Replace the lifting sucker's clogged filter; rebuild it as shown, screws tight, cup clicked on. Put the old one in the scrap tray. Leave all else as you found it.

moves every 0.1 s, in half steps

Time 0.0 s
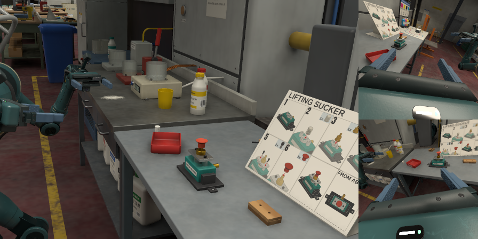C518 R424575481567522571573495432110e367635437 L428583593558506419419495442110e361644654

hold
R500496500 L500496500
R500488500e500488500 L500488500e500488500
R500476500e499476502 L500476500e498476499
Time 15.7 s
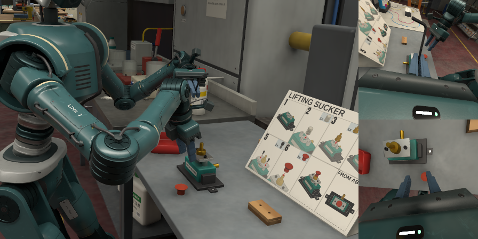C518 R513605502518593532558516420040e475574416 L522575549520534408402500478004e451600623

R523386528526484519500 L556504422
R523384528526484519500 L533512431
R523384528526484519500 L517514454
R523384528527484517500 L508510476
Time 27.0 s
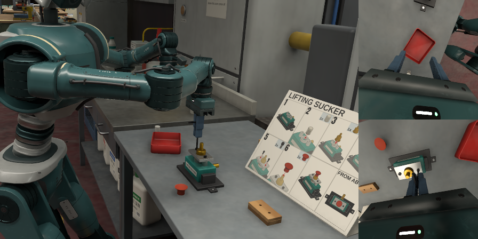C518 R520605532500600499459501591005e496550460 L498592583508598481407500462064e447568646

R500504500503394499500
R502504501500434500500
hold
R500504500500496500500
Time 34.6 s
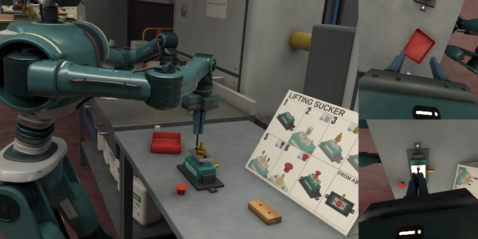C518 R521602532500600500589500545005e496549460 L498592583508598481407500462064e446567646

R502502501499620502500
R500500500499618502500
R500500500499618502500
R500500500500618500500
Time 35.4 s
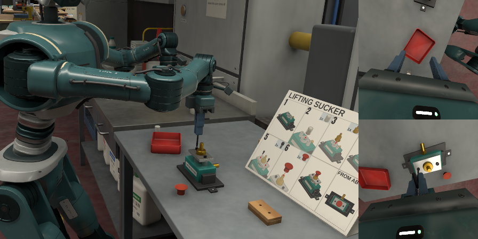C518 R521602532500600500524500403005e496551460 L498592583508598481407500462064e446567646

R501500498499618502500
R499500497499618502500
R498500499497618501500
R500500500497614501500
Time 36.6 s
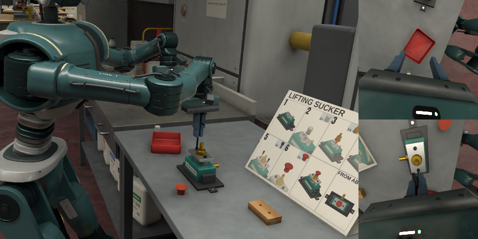C518 R521604531500600500412500452005e495553460 L498592583508598481407500462064e446567646

R500500500500386500500
R500500500501382498500
R500500500503384499500
R500500500502382501500
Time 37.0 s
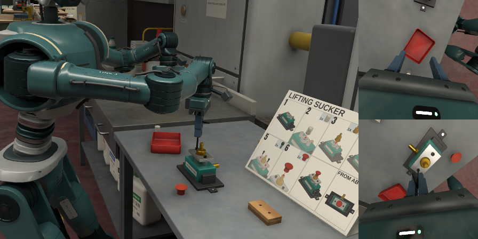C518 R521604532500600500488500401005e495552460 L498592583508598480407500462064e446567646

R499500502500382500500
R499500502501384498500
R499500502501384498500
R499500502500382500500
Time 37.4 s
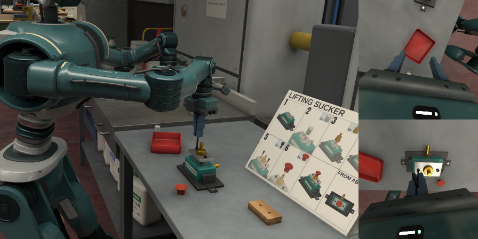C518 R521604532500600500569500428005e496550460 L498592583508598481407500462064e446567646

R499500502500382500500
R500500500502382501500
R500500500503382499500
R500500500503384499500
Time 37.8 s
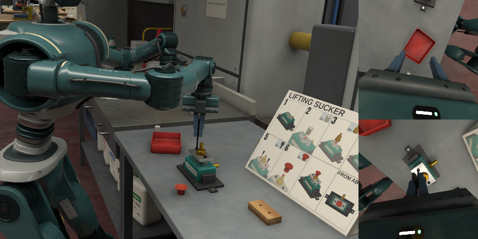C518 R521604532500600500600500509005e496550460 L498592583508598481407500462064e446567646

R500500500501384498500
R500500500500382500500
R500500500500382500500
R500500500501382498500
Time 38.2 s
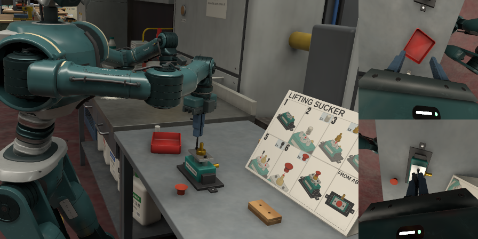C518 R520604532500600499556501583005e496549460 L498592583508598481407500462064e446567646

R500500500503384499500
R500500500503382499500
R500500500501384498500
R500500500501382498500
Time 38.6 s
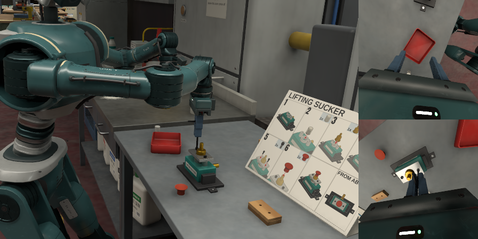C518 R520604531500600500472500596005e496548460 L498592583508598481407500462064e446567646

R500500500500382500500
R500500500500390500500
R500500500500432500500
hold
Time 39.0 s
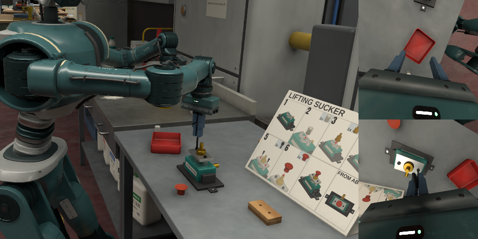C518 R520604531500600499415500552005e496548460 L498592583508598481407500462064e446567646

hold
hold
R500492500500522500500
R500484500500550500500
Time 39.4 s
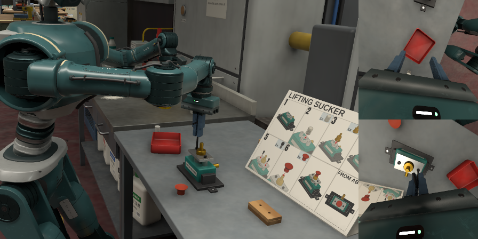C518 R520604531500600499417500556005e496548460 L498592583508598481407500462064e446567646

R499486502500582500500e499502497
R499496502500606500500
R500502500499616502500
R500500500499618502500
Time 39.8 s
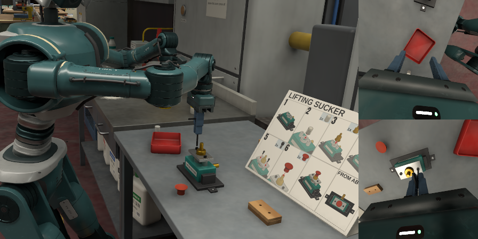C518 R520602532500600500466500594005e496548460 L498592583508598481408500462064e447568646

R500500500500616500500
R502500501500618500500
R502500501499620502500
R499500502499620502500
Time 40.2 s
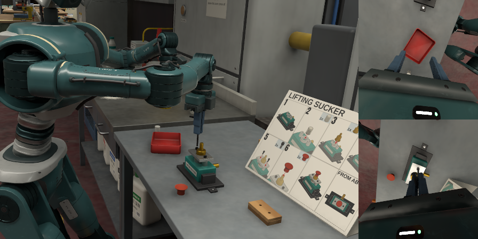C518 R521602532500600500561500579005e496548460 L498592583508598481407500462064e447568646

R499500502500618500500
R500500500500618500500
R501500498499618502500
R503500499499618502500
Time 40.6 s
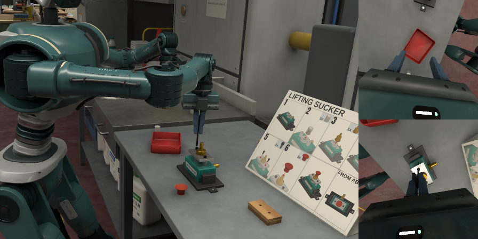C518 R521602532500600500600500502005e496548460 L498592583508598481407500462064e447568646

R502500501497618501500
R500500500497618501500
R500500500500618500500
R501502498500618500500
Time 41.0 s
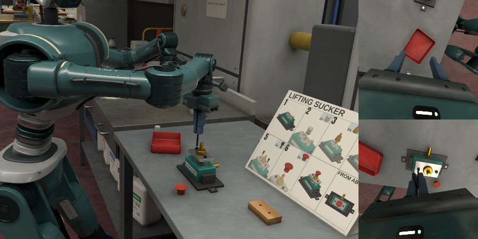C518 R521602532500600500564500423005e496549460 L498592583508598480407500462064e447568646

R501502498499618502500
R501500498499620502500e500508500
R500498500497618501500
R498500499497616501500
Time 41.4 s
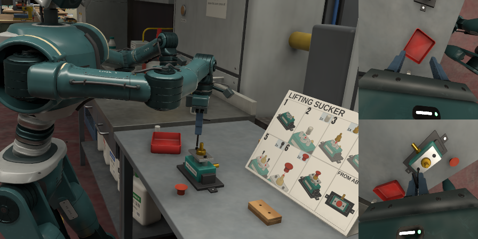C518 R521602532500600500480500402005e496550460 L498592583508598481407500462064e447568646

R500500500500620500500
R501502498500614500500
R498502499499588502500
R498502499499558502500
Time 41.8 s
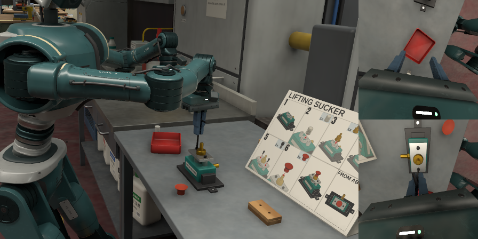C518 R521602531500600500415500447005e496551460 L498592583508598481408500462064e447568646

R500506500500530500500
R500512500
hold
R500504500500492500500
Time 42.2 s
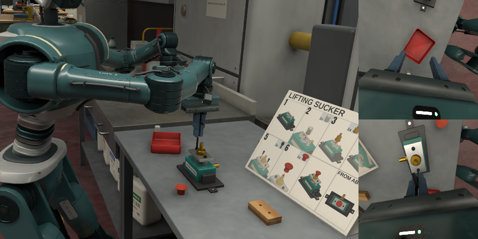C518 R521604531500600500409500459005e496551460 L498592583508598481407500462064e447568646

R500500500500450500500
R502500501500406500500
R502500501500386500500
R500500500501382498500
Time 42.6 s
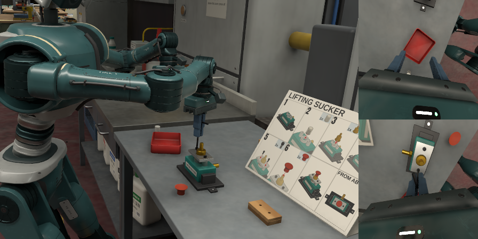C518 R521604531499600499447499415005e496551460 L498592583508598481407500462064e447568646

R499500502501384498500
R499500502501384498500
R499500502502384501500
R500500500502382501500
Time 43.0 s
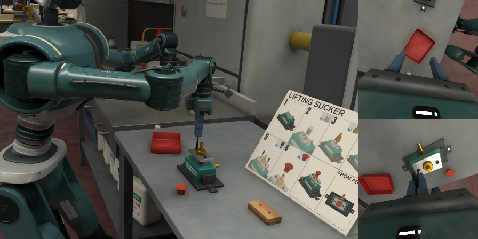C518 R521604532500600499532499405005e496550460 L498592583508598481407500462064e447568646

R499500502503384499500
R499500502501384498500
R499500502500382500500
R499500502502382501500
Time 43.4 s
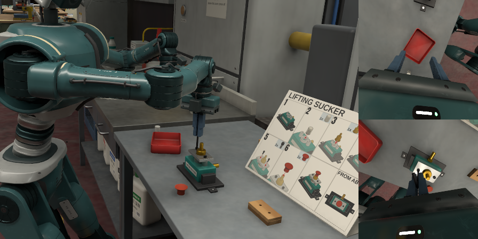C518 R521604532500600499594500465005e496549461 L498592583508598481407500462064e447568646

R500500500503384499500
R500500500503384499500
R500500500501384498500
R500500500501382498500
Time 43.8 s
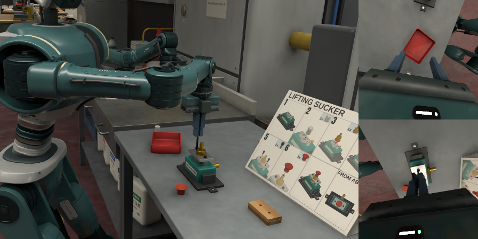C518 R520604532500600500587500550005e496549460 L498592583508598481407500462064e447568646

R500500500500382500500
R500500500500384500500
R500500500501382498500
R500500500503384499500
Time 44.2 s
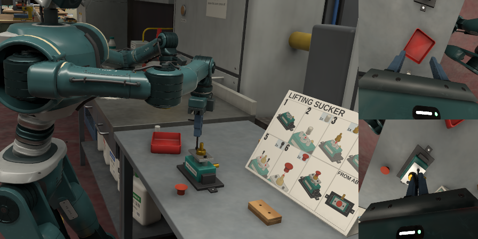C518 R520604532500600499515501599005e496549460 L498592583508598481407500462064e447568646

R500500500503382499500
R500500500501382498500
R500500500501384498500
R500500500500392500500
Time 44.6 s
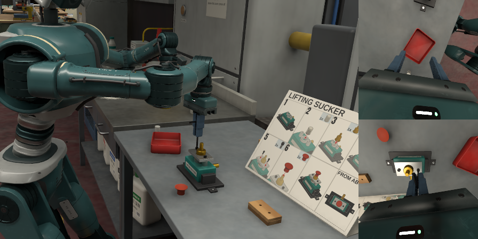C518 R520604531500600500441500581005e496548460 L498592583508598481407500462064e447568646

R500500500500432500500
R500500500500476500500
hold
hold
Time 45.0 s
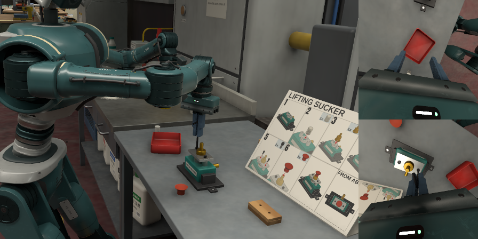C518 R520604531500600499414500551005e496548460 L498592583508598481407500462064e447568646

R500492500500524500500
R500484500500550500500
R499486502500580500500
R499496502499606502500
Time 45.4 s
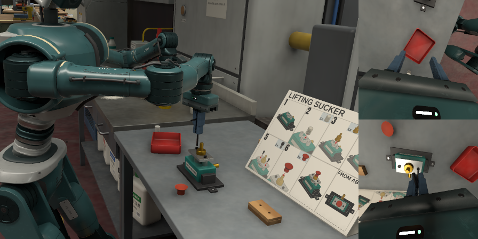C518 R520602531500600500438500578005e496547460 L498592583508598481407500462064e447568646

R500500500499614502500
R500500500500616500500
R500500500500620500500
R502500501499618502500
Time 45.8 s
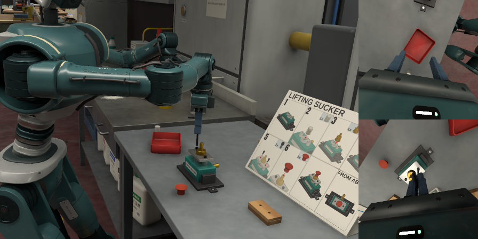C518 R520602532500600500509500600005e496547460 L498592583508598481407500462064e447568646

R502500501499618502500
R499500502500618500500
R499500502500620500500
R502500501499620502500
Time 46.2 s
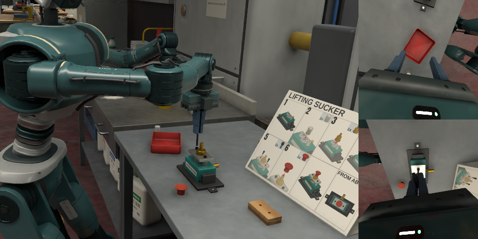C518 R520602532500600500589500545005e496547460 L498592583508598481407500462064e447568646

R502502501499618502500
R500502500499616502500
R501500498498618499500e501508503
R501500498498620499500
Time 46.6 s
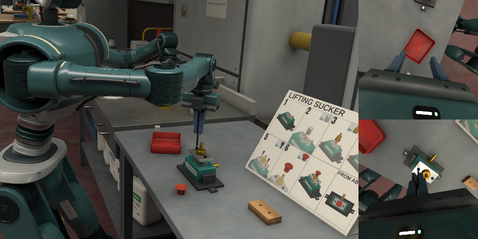C518 R521602532500600500591500459005e496548460 L498592583508598481407500462064e447568646

R500500500499618502500
R501500498499618502500
R500500500499620502500
R500500500500620500500
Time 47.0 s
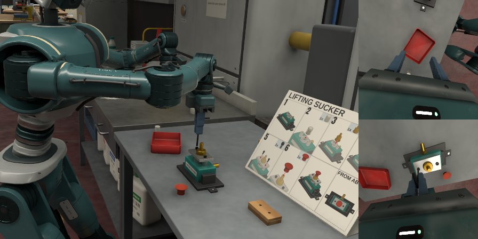C518 R521602532500600500524500403005e496549460 L498592583508598481408500462064e447568646

R501500498498616499500
R499500497499616502500
R498500499499618502500
R498500499499614502500
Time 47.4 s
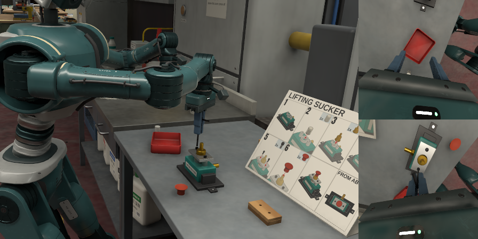C518 R521602531500600500440500420005e496549460 L498592583508598481407500462064e447568646

R500502500499590502500
R500504500500560500500
R500508500500530500500
R500512500
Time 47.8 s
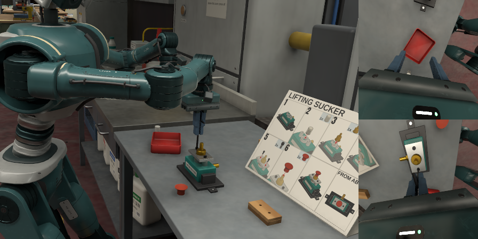C518 R521603531500600500409500458005e496549460 L498592583508598481407500462064e447568646

R500508500
R500502500500492500500
R500500500500450500500
R500500500500406500500
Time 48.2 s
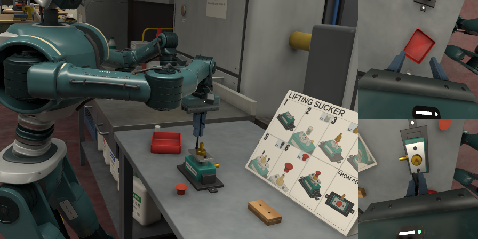C518 R521604531500600500417500445005e496550460 L498592583508598481407500462064e447568646

R500500500501386498500
R500500500501384498500
R501500503501384498500
R501500503500384500500
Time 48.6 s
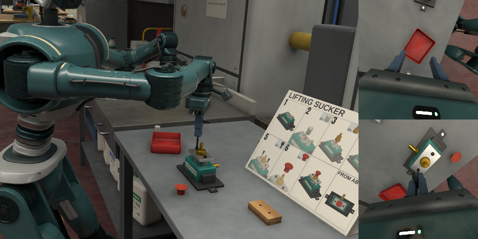C518 R521604531500600500488500401005e496549460 L498592583508598481407500462064e447568646

R499500502500382500500
R499500502503384499500
R500500500503382499500
R499500502503382499500
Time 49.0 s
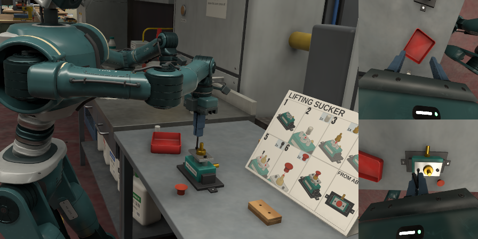C518 R521604532500600500570500429005e496549460 L498592583508598481407500462064e447568646

R499500502500384500500
R499500502500384500500
R500500500503384499500
R500500500503382499500
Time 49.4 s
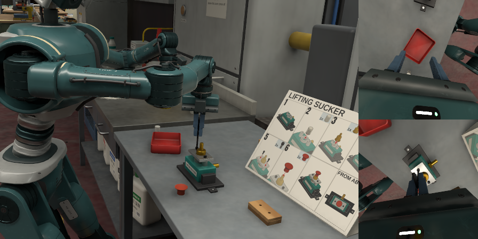C518 R521604532500600499600500508005e496549460 L498592583508598481407500462064e447568646

R500500500501382498500
R500500500501384498500
R500500500500382500500
R500500500500382500500
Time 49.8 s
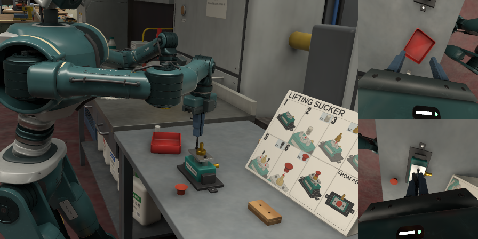C518 R520604532500600499556500583005e496548460 L498592583508598481407500462064e447568646

R500500500501384498500
R500500500503384499500
R500500500502384501500
R500498500500384500500
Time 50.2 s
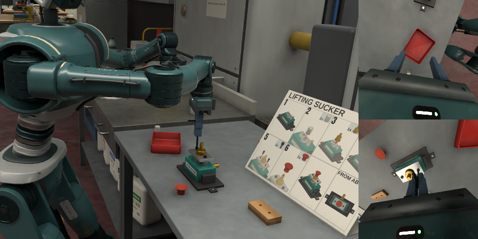C518 R520604531500600500481500598005e496548460 L498592583508598481407500462064e447568646

R500498500501384498500
R500498500501390498500
R501500498500430500500
hold
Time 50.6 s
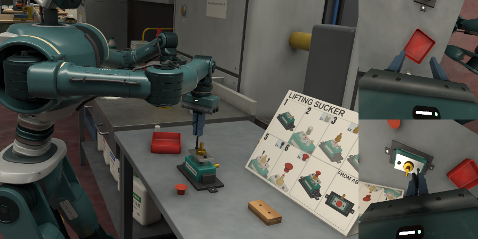C518 R521604531500600499414500552005e496548460 L498592583508598481407500462064e447568646

hold
hold
R500490500500500500500
R500480500500506500500
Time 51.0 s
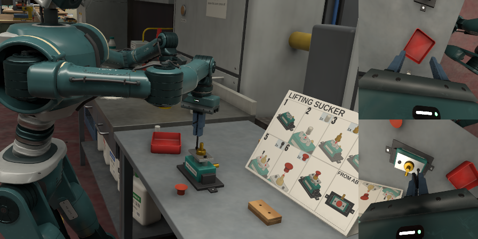C518 R521603531500600499414500551005e496547460 L498592583508598481407500462064e447568646

R499472502500546500500
R499470502500590500500
R500472500500610500500
R501476498499614502500
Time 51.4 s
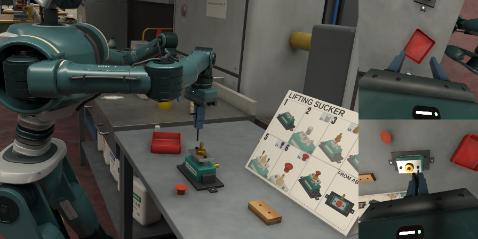C518 R520597531500600499454501589005e496544460 L498592583508598481407500462064e447568646

R502480497499614502500
R504484493500614500500
R506490487500614500500
R506494483500614500500
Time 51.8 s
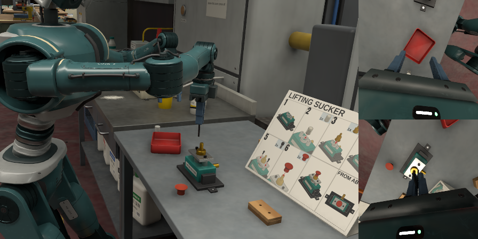C518 R521593530500600500538500593005e496542459 L498592583508598480407500462064e447568646

R508498479499614502500
R510500476499616502500
R511500474499616502500
R510500476500614500500
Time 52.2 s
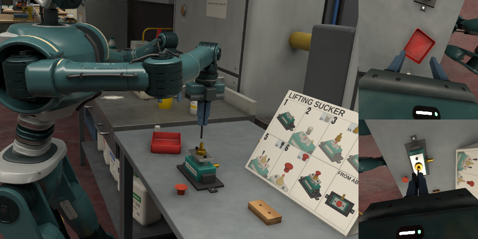C518 R523593525500600500595500531005e495541455 L498592583508598480407500462064e447568646

R510500476500614500500
R511500479499614502500
R509502482499614502500
R507504485499614502500
